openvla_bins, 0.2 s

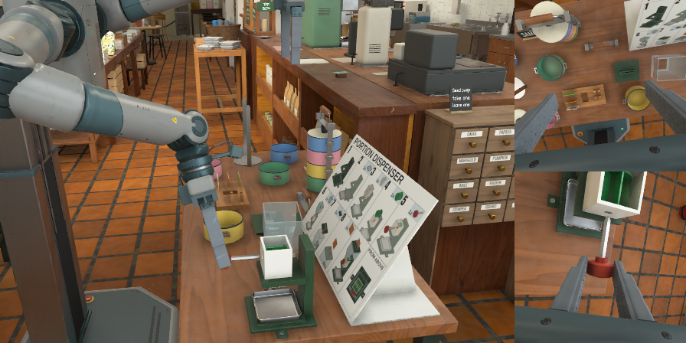R -68 170 881, 27 96 5, 13 2 -99, 36. L 90 -315 1236, 1 93 37, 13 37 -92, 128. Base. Camera 624, -2 -93 -37

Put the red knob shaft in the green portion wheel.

135 128 129 129 129 128 53 128 128 128 128 128 128 255 128 128 128
